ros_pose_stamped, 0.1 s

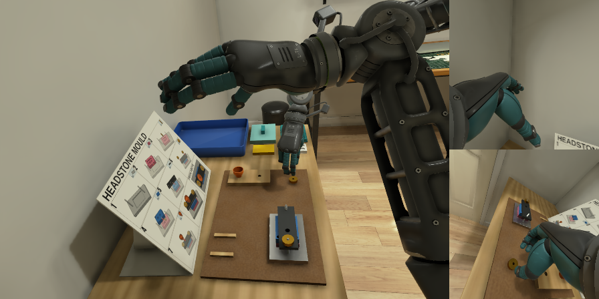R 415 -355 896, 0 0 -100, 35 94 0, 41, tips 15 19 124, 24 75 125, 7 75 125, -10 40 66. L 559 30 1296, 81 -15 -57, -52 -64 -57, 96, tips 15 12 123, 21 -106 124, 4 -106 125, -13 -107 122. Camera 465 371 1435, 18 -83 -53, -98 -14 -13
right_pose: {position: {x: 0.4148, y: -0.3547, z: 0.8959}, orientation: {x: 0.179, y: 0.984, z: -0.001, w: 0.001}}
right_gripper: {position: 0.0410}
right_thumb: {thumb_x: 0.0147, thumb_y: 0.0187, thumb_z: 0.1240}
right_index: {index_x: 0.0236, index_y: 0.0746, index_z: 0.1251}
right_middle: {middle_x: 0.0065, middle_y: 0.0747, middle_z: 0.1250}
right_ring: {ring_x: -0.0102, ring_y: 0.0405, ring_z: 0.0656}
left_pose: {position: {x: 0.5585, y: 0.0299, z: 1.2962}, orientation: {x: -0.789, y: 0.406, z: -0.443, w: 0.131}}
left_gripper: {position: 0.0960}
left_thumb: {thumb_x: 0.0150, thumb_y: 0.0120, thumb_z: 0.1231}
left_index: {index_x: 0.0211, index_y: -0.1057, index_z: 0.1242}
left_middle: {middle_x: 0.0040, middle_y: -0.1062, middle_z: 0.1253}
left_ring: {ring_x: -0.0126, ring_y: -0.1069, ring_z: 0.1215}

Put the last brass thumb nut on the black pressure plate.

right_pose: {position: {x: 0.4145, y: -0.3551, z: 0.8904}, orientation: {x: 0.179, y: 0.984, z: -0.001, w: 0.001}}
right_gripper: {position: 0.0411}
right_thumb: {thumb_x: 0.0147, thumb_y: 0.0182, thumb_z: 0.1242}
right_index: {index_x: 0.0235, index_y: 0.0746, index_z: 0.1250}
right_middle: {middle_x: 0.0066, middle_y: 0.0749, middle_z: 0.1250}
right_ring: {ring_x: -0.0103, ring_y: 0.0404, ring_z: 0.0652}
left_pose: {position: {x: 0.5585, y: 0.0298, z: 1.2962}, orientation: {x: -0.789, y: 0.406, z: -0.443, w: 0.131}}
